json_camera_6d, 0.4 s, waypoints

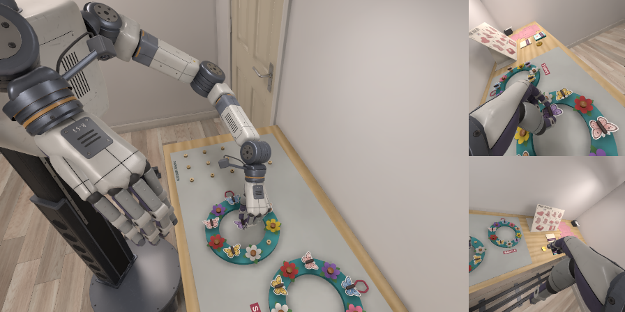R -137 65 362, 0 73 68, 87 34 -37, 96, tips 15 -12 123, 21 106 124, 4 106 125, -13 107 122, -28 104 102. L 29 205 811, -27 76 59, -30 -65 70, 12, tips 15 -26 124, 16 -62 125, 7 -45 67, -10 -42 60, -22 -41 54. Base. Camera 800, 0 -73 -68
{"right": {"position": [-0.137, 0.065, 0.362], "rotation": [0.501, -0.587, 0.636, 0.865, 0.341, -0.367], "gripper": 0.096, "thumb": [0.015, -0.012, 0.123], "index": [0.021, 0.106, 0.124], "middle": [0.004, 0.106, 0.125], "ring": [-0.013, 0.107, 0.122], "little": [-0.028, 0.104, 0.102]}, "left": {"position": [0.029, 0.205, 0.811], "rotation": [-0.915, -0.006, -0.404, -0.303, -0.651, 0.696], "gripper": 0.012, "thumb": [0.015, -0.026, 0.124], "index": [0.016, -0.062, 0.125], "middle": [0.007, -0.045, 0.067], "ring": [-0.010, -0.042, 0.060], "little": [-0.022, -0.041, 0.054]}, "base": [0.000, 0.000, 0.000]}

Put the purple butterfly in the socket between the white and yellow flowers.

{"right": {"position": [-0.138, 0.065, 0.362], "rotation": [0.501, -0.588, 0.635, 0.865, 0.342, -0.366], "gripper": 0.096, "thumb": [0.015, -0.012, 0.123], "index": [0.021, 0.106, 0.124], "middle": [0.004, 0.106, 0.125], "ring": [-0.013, 0.107, 0.122], "little": [-0.028, 0.104, 0.102]}, "left": {"position": [0.106, 0.233, 0.798], "rotation": [-0.916, -0.005, -0.400, -0.302, -0.648, 0.699], "gripper": 0.000, "thumb": [0.015, -0.031, 0.123], "index": [0.016, -0.058, 0.124], "middle": [0.007, -0.045, 0.067], "ring": [-0.010, -0.041, 0.060], "little": [-0.021, -0.041, 0.054]}, "base": [0.000, 0.000, 0.000]}
